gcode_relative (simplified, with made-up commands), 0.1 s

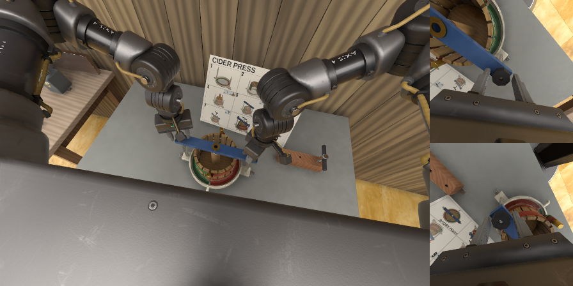R 360 -86 959, 0 0 -100, -85 53 0, 48. L 388 188 963, 0 0 -100, -35 94 0, 48. Base. Camera 112 11 1497, 45 8 -89, 17 -99 0

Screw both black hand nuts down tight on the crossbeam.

T1 G91 G1 X-0.2 Y-0.7 Z-0.1 A0.0 B0.0 C11.6 S47.7
T2 G91 G1 X-0.2 Y0.4 Z0.2 A0.0 B0.1 C12.0 S47.8
